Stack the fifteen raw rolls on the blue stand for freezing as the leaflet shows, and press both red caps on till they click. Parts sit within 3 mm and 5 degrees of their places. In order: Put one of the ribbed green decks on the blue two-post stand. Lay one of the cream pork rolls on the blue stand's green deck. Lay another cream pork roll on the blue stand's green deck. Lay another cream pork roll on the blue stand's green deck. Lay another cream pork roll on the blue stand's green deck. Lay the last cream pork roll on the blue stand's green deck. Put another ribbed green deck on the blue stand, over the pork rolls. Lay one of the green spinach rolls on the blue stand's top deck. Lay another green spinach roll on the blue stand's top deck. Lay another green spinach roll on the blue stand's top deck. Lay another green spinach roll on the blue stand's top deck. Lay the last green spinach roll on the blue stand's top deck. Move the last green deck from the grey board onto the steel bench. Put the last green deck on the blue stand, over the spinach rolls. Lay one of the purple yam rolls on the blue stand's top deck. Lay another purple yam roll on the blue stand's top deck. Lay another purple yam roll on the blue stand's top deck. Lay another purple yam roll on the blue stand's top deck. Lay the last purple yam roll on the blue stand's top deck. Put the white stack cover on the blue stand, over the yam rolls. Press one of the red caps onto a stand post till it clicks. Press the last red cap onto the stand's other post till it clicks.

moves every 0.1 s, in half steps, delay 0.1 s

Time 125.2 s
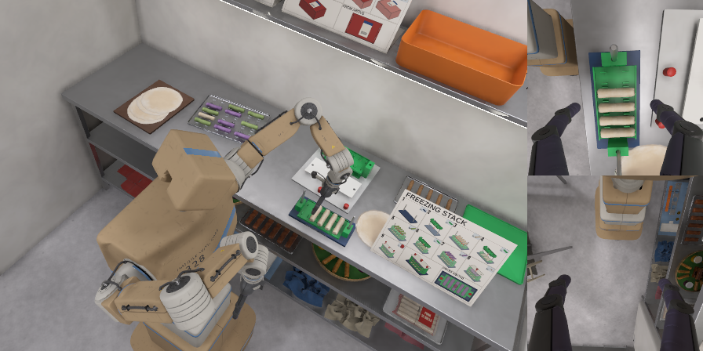C551 R515795369500600500552500586126t500426646i500574647e477709330 L587823482492600505553500585104t500560646i500440646e553723504

L496448500496500491500
L498472499
hold
L497496501500500500500
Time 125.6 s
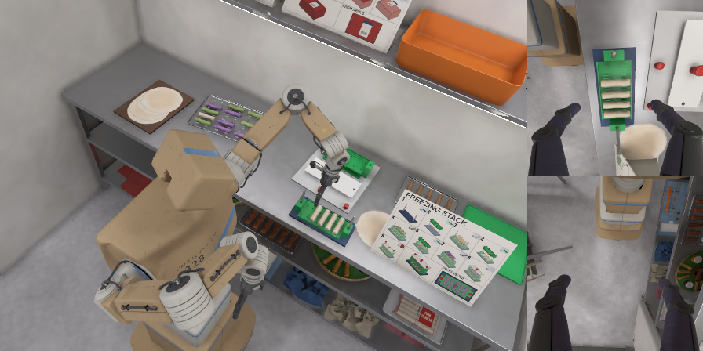C551 R515795369500600500552500586126t500426646i500574647e477709330 L587812482500600501553499585104t500560646i500440646e545719511

L496496500
hold
hold
hold
